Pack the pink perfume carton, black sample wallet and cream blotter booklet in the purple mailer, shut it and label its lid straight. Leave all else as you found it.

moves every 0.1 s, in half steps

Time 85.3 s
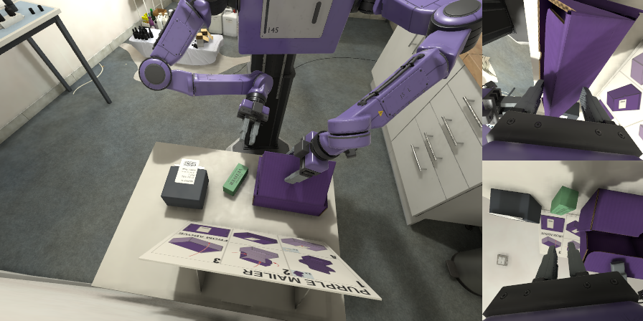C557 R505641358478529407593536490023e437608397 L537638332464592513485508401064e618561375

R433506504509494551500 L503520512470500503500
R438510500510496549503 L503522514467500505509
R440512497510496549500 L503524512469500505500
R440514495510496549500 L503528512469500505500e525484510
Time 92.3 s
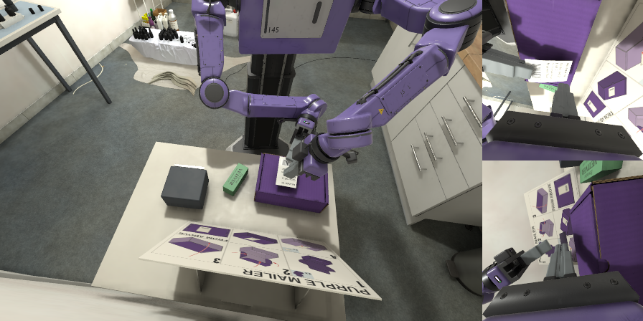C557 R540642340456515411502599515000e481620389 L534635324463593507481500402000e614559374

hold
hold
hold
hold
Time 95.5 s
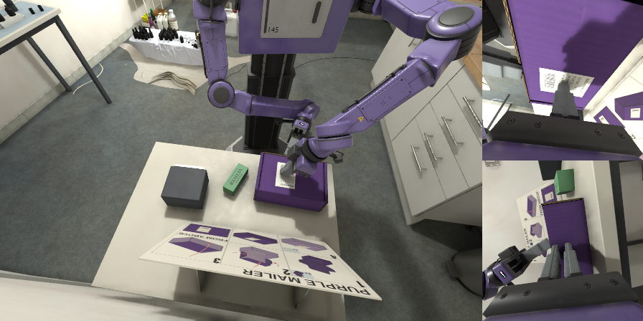C557 R542659354457514411503599515012e484631404 L536652335463593506482499402000e618564375

L511506555e527486509
R500500496 L511504555e527488509
L509504551
L507504537
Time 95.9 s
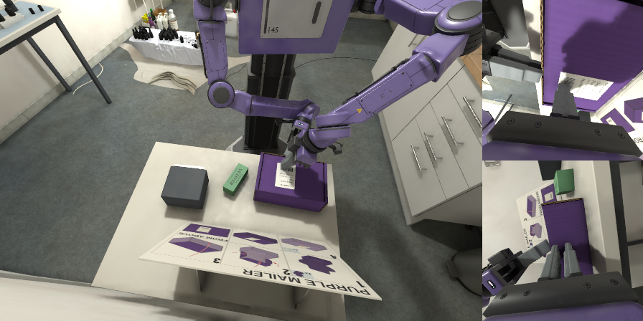C557 R542659354456515411503599515012e484631404 L537652344463593506481500402000e622561376

hold
hold
L500502504
hold
hold
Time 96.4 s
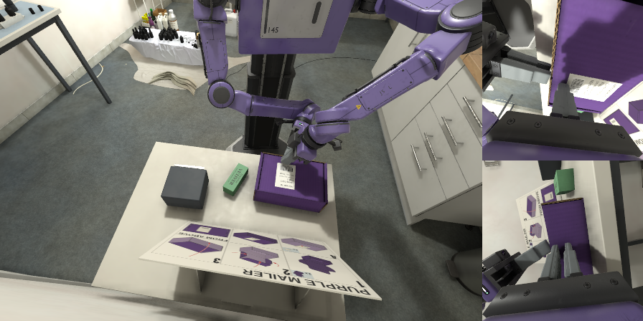C557 R542659354456515411503599515012e484631403 L538653347463593507481500402000e623561376

R475500530500500500523 L500476502
R446500559500500500540 L506450499500500500515
R409502574500500500540 L531422493
R387498570500500500519 L559410489500500500533
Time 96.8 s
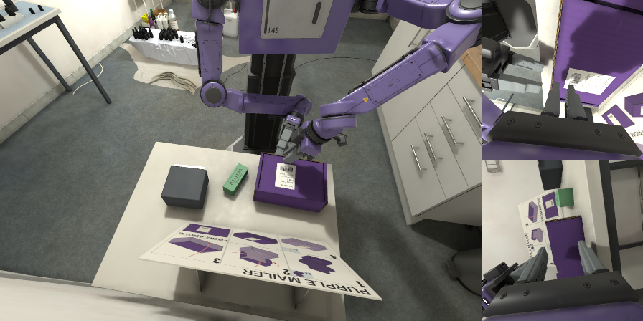C557 R533659361457515411503599516070e477634408 L540645346463593507482500402029e625557378

R407498548 L588414484
L608422478500500500519e592474551
L619428477
L625432475500502500518
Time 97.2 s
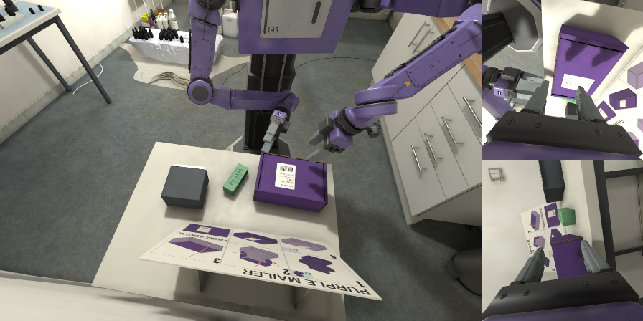C557 R524659366457515411503599516070e466634412 L556633343463593506482499402066e638552385

R498500502 L625432477
L618434479
L586452484
L549472490502500500500
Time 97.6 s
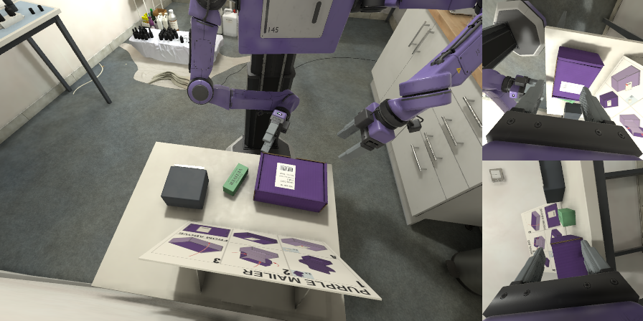C557 R524659366456515411503599515070e466634413 L573623340463593506481499402070e649549394

L520490496
hold
hold
hold
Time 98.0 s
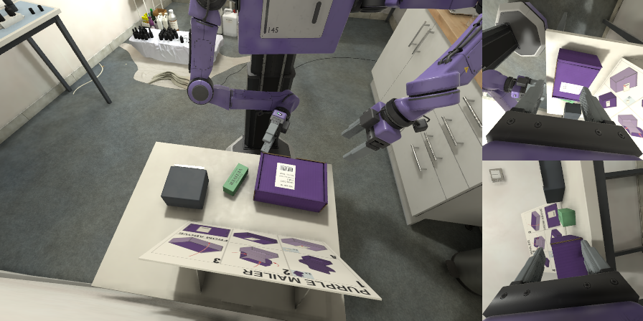C557 R524659366456515411503599516070e466634413 L575623340463593507481500402070e650549395

R469484507
R437468512
R410454518
R398450519
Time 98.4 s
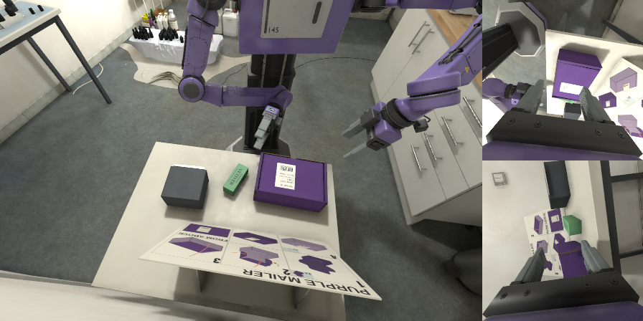C557 R515654368457516411503599516070e458633414 L575623340463593507481500402070e651549395

R396448519
R400450519
R426462513
hold
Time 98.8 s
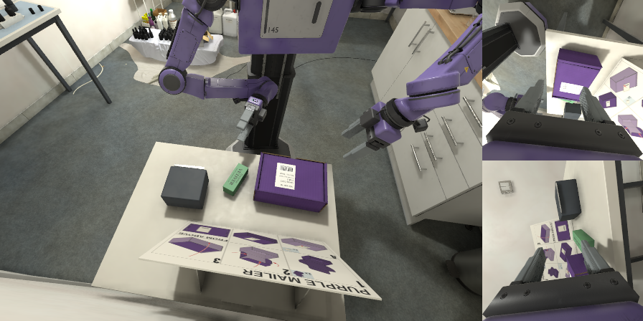C557 R501647370457516411503599516070e442626416 L575623340463593507481500402070e650549395

hold
hold
R498500500500500500500
R500500500
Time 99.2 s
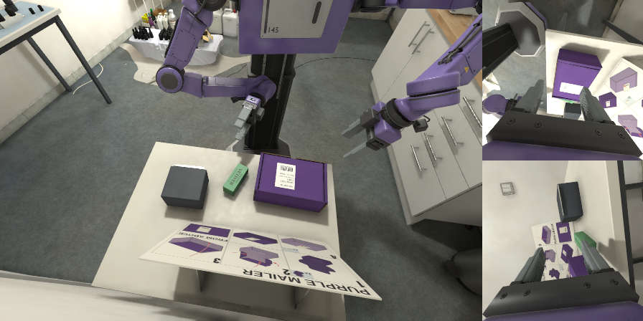C557 R499647370457515411503599516070e440625417 L575623340463593507481500402070e650549395

hold
hold
hold
hold
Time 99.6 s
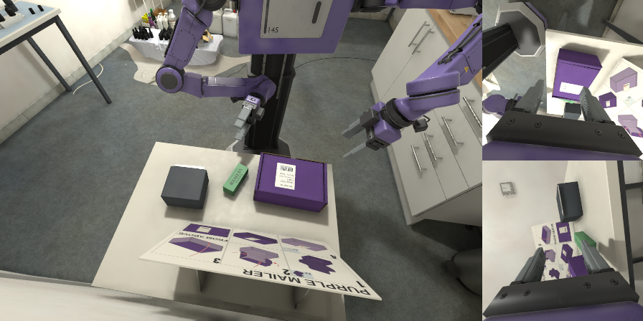C557 R499647371457515411503599516070e440625417 L575623340463593507481500402070e650549395

hold
hold
hold
hold
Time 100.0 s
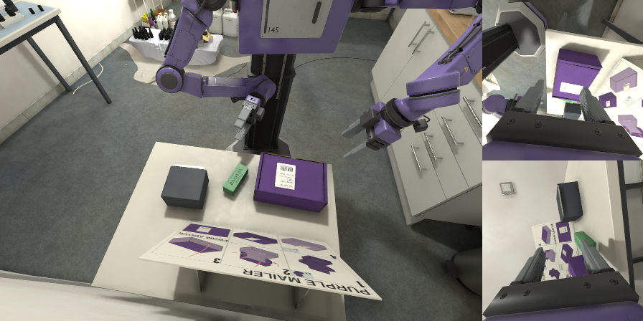C557 R499647370457515411503599516070e440625417 L575623340463593507481500402070e650549395

done
